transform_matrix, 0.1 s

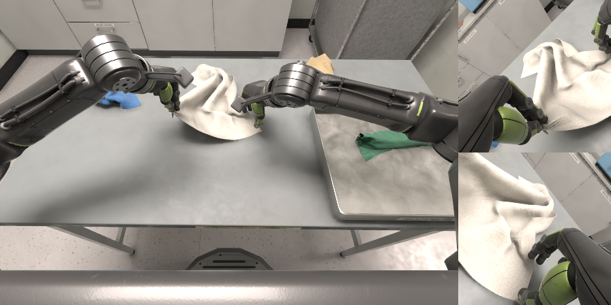R 504 -64 858, 3 0 -100, 92 38 3, 45, tips 15 17 124, 24 77 126, 6 77 125, -10 41 66, -21 39 59. L 482 140 919, 0 -1 -100, -98 18 -1, 0, tips 12 -42 124, 24 -45 124, 6 -50 125, -10 -43 56, -22 -42 51. Base. Head 0 58. Camera 92 0 1327, 53 0 -85, 0 -100 0
right matrix: -0.379 0.925 0.032 0.504 0.925 0.379 0.003 -0.064 -0.009 0.030 -0.999 0.858; gripper: 0.045; thumb: 0.015 0.017 0.124; index: 0.024 0.077 0.126; middle: 0.006 0.077 0.125; ring: -0.010 0.041 0.066; little: -0.021 0.039 0.059
left matrix: -0.182 -0.983 0.004 0.482 -0.983 0.182 -0.007 0.140 0.006 -0.005 -1.000 0.919; gripper: 0.000; thumb: 0.012 -0.042 0.124; index: 0.024 -0.045 0.124; middle: 0.006 -0.050 0.125; ring: -0.010 -0.043 0.056; little: -0.022 -0.042 0.051
base: 0.000 0.000 0.000
head: 0.000 1.012

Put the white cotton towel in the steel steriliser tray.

right matrix: -0.387 0.922 0.030 0.506 0.922 0.387 0.012 -0.061 -0.001 0.033 -0.999 0.848; thumb: 0.015 0.017 0.125; ring: -0.010 0.040 0.065
left thumb: 0.018 -0.070 0.110; index: 0.020 -0.036 0.120; middle: 0.005 -0.037 0.117; ring: -0.011 -0.043 0.056
